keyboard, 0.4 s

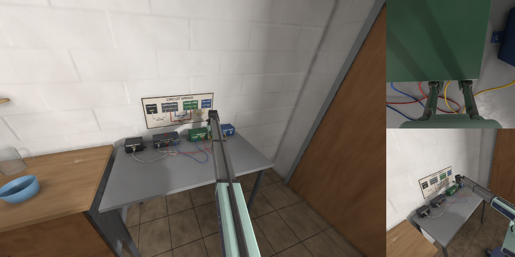R 157 637 988, -2 100 4, 96 0 29, 28. Base. Camera 1519, 0 49 87, 100 0 0

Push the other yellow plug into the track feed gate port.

> d5 r21 s14 x1
